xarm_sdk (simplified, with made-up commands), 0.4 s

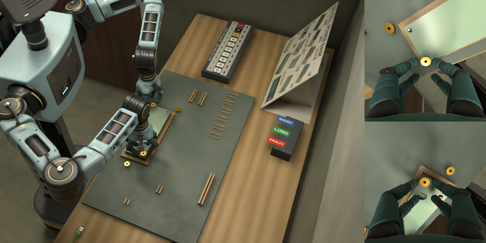R 398 -102 67, 0 0 -100, -92 -38 0, 25, tips 19 -21 131, 19 20 131, -19 20 131, -19 -20 131. L 361 107 66, 0 0 -100, -58 -81 0, 25, tips 19 20 131, 19 -21 131, -19 -20 131, -19 20 131. Base. Camera 716 -782 1199, -15 58 -80, 97 25 0
right.set_servo_cartesian([398.1, -101.8, 67.0, 179.9, 0.0, -67.6])
right.set_gripper_position(188)
right.move_thumb(18.5, -20.6, 131.2)
right.move_index(18.6, 20.3, 130.9)
right.move_middle(-18.6, 19.8, 130.9)
right.move_ring(-18.6, -19.6, 130.8)
left.set_servo_cartesian([361.1, 106.6, 66.0, -180.0, 0.1, -35.5])
left.set_gripper_position(192)
left.move_thumb(18.6, 20.4, 131.2)
left.move_index(18.6, -21.0, 131.1)
left.move_middle(-18.6, -20.0, 131.2)
left.move_ring(-18.6, 20.4, 130.9)
base.move(0.0, 0.0, 0.0)

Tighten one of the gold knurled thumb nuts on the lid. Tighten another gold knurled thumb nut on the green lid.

right.set_servo_cartesian([387.4, -116.2, 66.8, 180.0, 0.0, -6.8])
right.set_gripper_position(190)
right.move_thumb(18.5, -20.8, 131.1)
right.move_index(18.6, 20.6, 130.8)
right.move_middle(-18.6, 20.3, 131.1)
right.move_ring(-18.6, -19.8, 131.2)
left.set_servo_cartesian([359.8, 87.9, 65.6, -179.9, 0.2, 24.9])
left.set_gripper_position(191)
left.move_thumb(18.9, 21.0, 131.2)
left.move_index(18.6, -20.8, 131.1)
left.move_middle(-18.6, -19.6, 130.6)
left.move_ring(-18.6, 20.8, 131.0)
